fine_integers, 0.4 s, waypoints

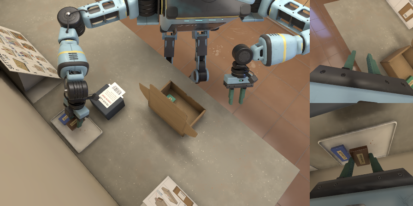R 551 -590 63, 28 -29 -92, 74 67 1, 44. L 518 120 129, 64 1 -77, 2 -100 0, 34. Base. Camera 893 -263 1039, -39 3 -92, 5 100 1
55113,-59011,6343,11141,25149,-2203,4404,51823,11952,12943,-29471,-277,-10673,3370,0,0,0

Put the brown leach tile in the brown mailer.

55888,-48349,18602,11203,25236,-238,3432,51834,11946,12935,-29473,-278,-10672,3370,-1,20,0
